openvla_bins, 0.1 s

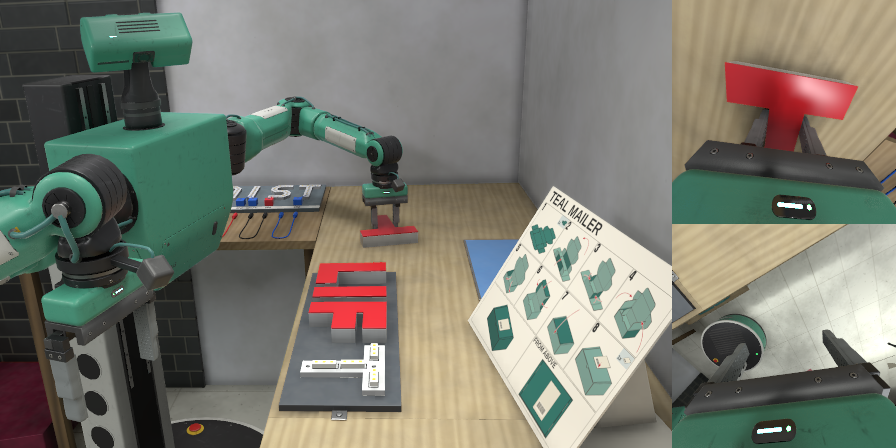R -243 167 701, 4 94 34, -35 33 -87, 110. L 130 12 1681, 4 94 34, -99 8 -11, 43. Base. Camera 606, -4 -94 -34

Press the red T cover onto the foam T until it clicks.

128 128 128 128 128 128 255 128 121 126 128 128 128 76 128 128 128
